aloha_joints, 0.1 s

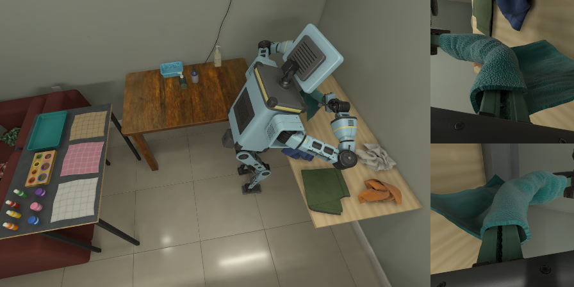R joints 99 39 -67 123 -82 51 -109, 397 20 1104, 1 85 -53, -16 53 84, 3. L joints 84 76 -50 121 -46 64 -151, 395 216 1101, 1 -84 -54, 15 53 -83, 6. Torso joints 439. Base. Camera -406 -939 2207, 5 55 -83, 99 -14 -4
[1.463, 1.331, -0.874, 2.107, -0.810, 1.124, -2.641, 0.06, 1.730, 0.685, -1.162, 2.151, -1.437, 0.884, -1.910, 0.03, 0.439, 0.000, 0.000, 0.000]

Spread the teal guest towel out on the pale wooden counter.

[1.454, 1.329, -0.885, 2.098, -0.819, 1.119, -2.612, 0.06, 1.718, 0.680, -1.173, 2.140, -1.445, 0.879, -1.876, 0.00, 0.439, 0.000, 0.000, 0.000]
